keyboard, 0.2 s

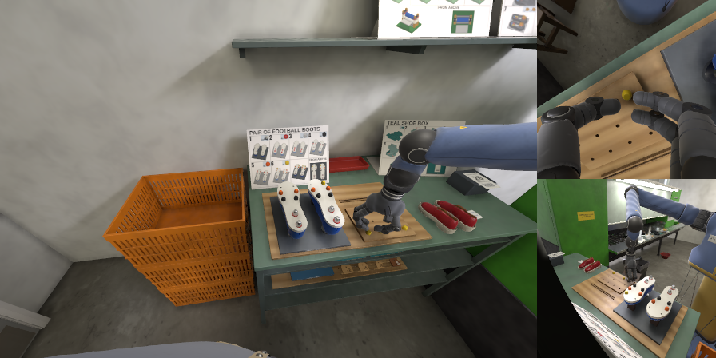R 391 587 413, 0 100 0, -90 0 44, 16, tips 0 -20 158, 15 19 160, -15 19 160. Base. Camera 639, 0 64 77, 100 1 0

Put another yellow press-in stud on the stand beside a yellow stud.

> f17 w1
